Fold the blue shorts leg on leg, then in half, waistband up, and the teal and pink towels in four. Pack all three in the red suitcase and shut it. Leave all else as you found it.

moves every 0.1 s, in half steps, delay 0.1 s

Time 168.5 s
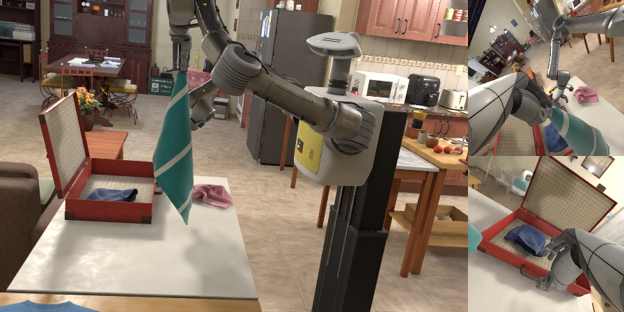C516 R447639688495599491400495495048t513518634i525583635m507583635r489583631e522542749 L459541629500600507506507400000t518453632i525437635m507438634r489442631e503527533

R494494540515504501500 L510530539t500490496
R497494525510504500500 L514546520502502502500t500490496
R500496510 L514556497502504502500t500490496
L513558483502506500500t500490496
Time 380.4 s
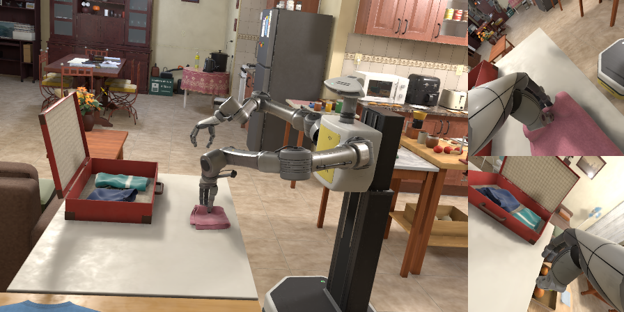C516 R474643762493600499401493490043t514521634i525580636m507580636r489581631e544598846 L492679661503598483517483403008t516463634i525440635m506438635r489443632e561604596

L503438477511500502500t502479493r500503499e521478481
L503440477511496502500t502479493e517476484
L503440477511494502500t502479493
L503440475511490502500t502479492
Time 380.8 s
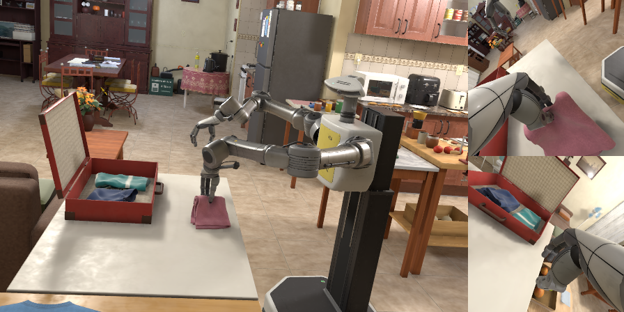C516 R475643762493600499401493490043t514521634i525580636m507580636r489581631e544598846 L492666657501600491518491402008t516463634i525440635m506438636r489443632e567599591

L501440475511486502500t502479492
L503442473510482500500t502479492i497513495
L502444471509478502500t502479492
L502450469509472502500t502480493
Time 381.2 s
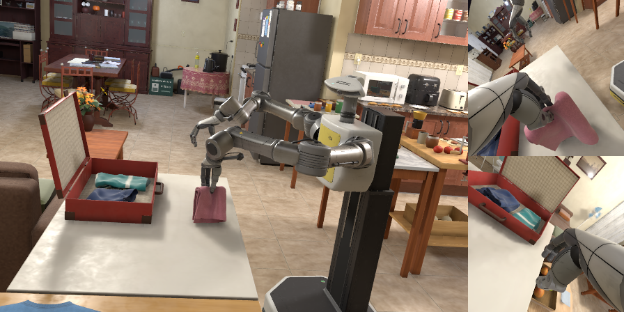C516 R475643762493600499401493490043t514521634i525580636m507580636r489581631e544598846 L492653651500600498528498404007t516463634i525440635m506438636r489444632e573595586

L501460465507470503500t502480493e536478478
L503474467505468503500t502479493m500509497r500503500e535478481
L502486469503466504500t502479493e533482483
L503492473503466504500t502479493e528486486
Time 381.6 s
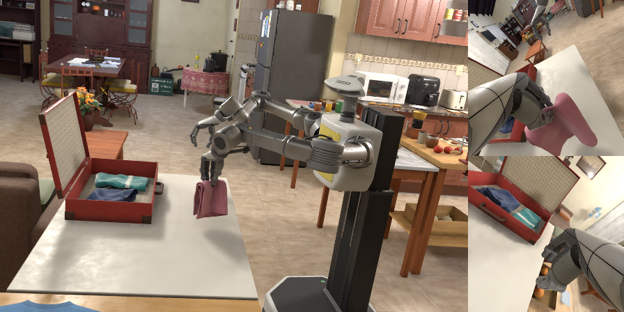C516 R475643762493600499401493490043t514521634i525580636m507580636r489581631e544597846 L492645645498600503548504412007t516463634i524440636m506438636r489444632e581589581

L503494473503466504500t502478492i498514495m499509496
L503496475503466504500t502478492
L503494477503468504500t502478492r500502499
L502494479501468504500t502478492m500509496
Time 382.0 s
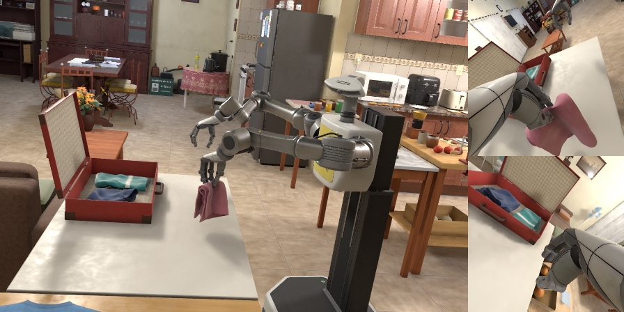C516 R475643762493600499401493490043t514521634i525580636m507580636r489581631e544598846 L492644639495600504568506427007t516463634i525441636m506439636r489445632e589586577

L502496479501466504500t502478492i498514495r500503499
L502496481503466504500t502477492
L504496479502466502500t502477492m499509496
L502496481503466504500t503477492m499510496
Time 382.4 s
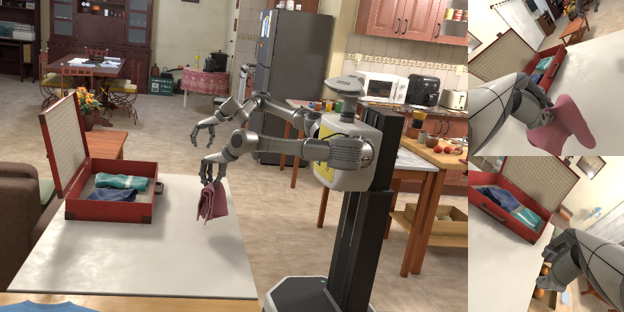C516 R475643762493600499401493490043t514521634i525580636m507580636r489581631e544598846 L492643634492600504584509446006t516463634i526442636m507439636r489446632e594585575

L502498481503466504500t503476492
L502500479503468504500t503476492e507504496
L502498479501468504500t503476491i496514494
L502496481501466504500t503476491
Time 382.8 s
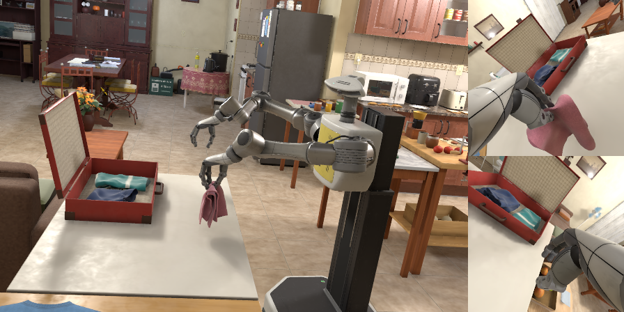C516 R475643762493600499401493490043t514521634i525580636m507580636r489581631e544598846 L492643629489599504594511469006t516463635i527442636m507440637r489447632e597586574

L504498479501466504500t503476491
L502500479500466502500t503476491
L502500479500466502500t503476491
L502498479500466502500t503476491
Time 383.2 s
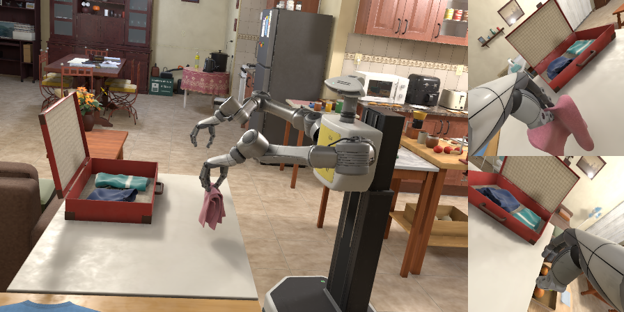C516 R475643762493600499401493490043t514521634i525580636m507580636r489581631e544598846 L492643625486599501599514493006t516463635i527442636m507440637r489447632e598588573

L502498481500466502500t503476491
L502498481498466502500t503476491
L502498481498468502500t503476491
L503498483498468502500t503476491
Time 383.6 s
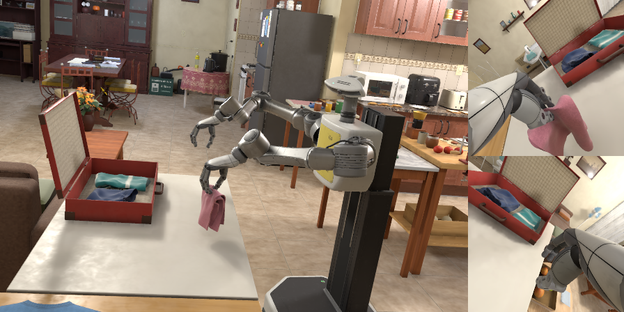C516 R475643762493600499401493490043t514521634i525580636m507580636r489581631e544598846 L492643620485599498597515519006t516463635i527443636m507440637r489447632e597590573

L500498482498466500500t503476491e474498511
L500498482498466500500t503476491
L501498484498468500500t503476491
L503500485498470500500t503476491
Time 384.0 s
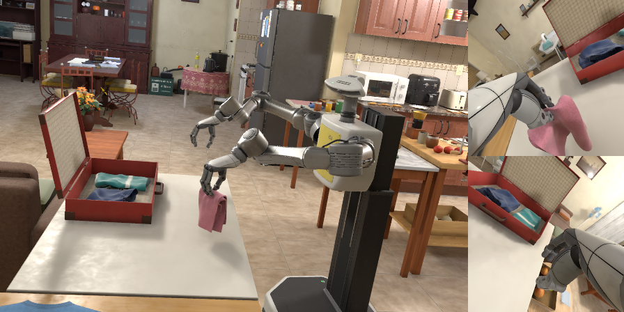C516 R475643762493600499401493490043t514521634i525580636m507580636r489581631e544597846 L492643616485599494589516542006t516463635i527443636m507440637r489447632e594590574

L503498487498474500500t503476491
L502498489498482500500t503476491
L501498494498488500500t503476491
L501498496498492500500t503476491
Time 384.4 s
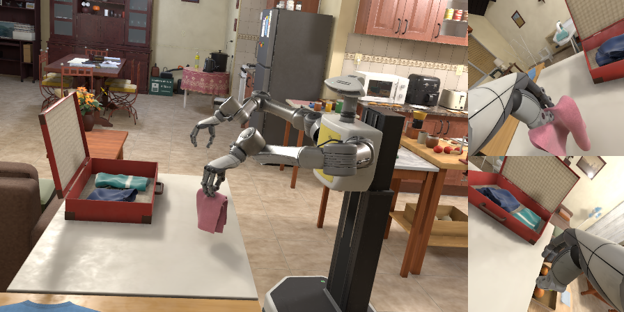C516 R475643762493600499401493490043t514521634i525580636m507580636r489581631e544598846 L492643613486599490580517557005t516463635i527443636m507440637r489447632e590590576

Lt503476491
Lt503476491
L502498502t503476491
Lt503476491
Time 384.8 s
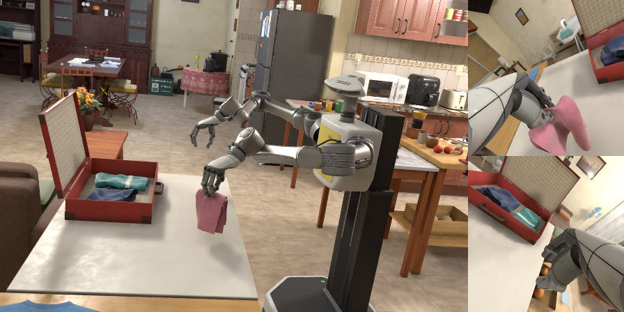C516 R475643762493600499401493490043t514521634i525580636m507580636r489581631e544598846 L492643612486598489578518560005t516463635i527443636m507440637r489447632e589590576

Lt503476491
Lt503476491
Lt503476491
Lt503476491
R502494500 L502494500t503476491
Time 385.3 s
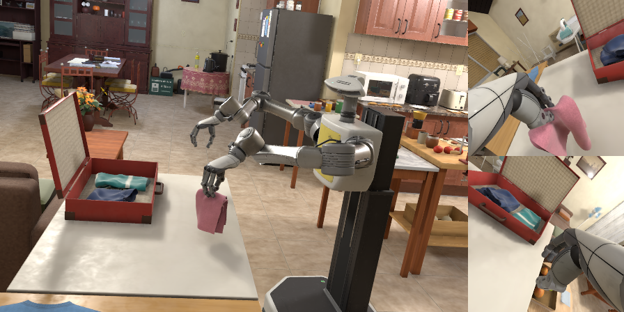C516 R475643762493600499401493490043t514521634i525580636m507580636r489581631e544598846 L492643612486598489578518560005t516463635i527443636m507440637r489447632e589590576

R502482500e497488496 L502482500t503476491e496482503
R502466502e497474496 L502466502t503476491e496468503
R504454501e498464498 L504452501t503476491e496462503
R504456501e497464496 L504454499t503476491e496464501
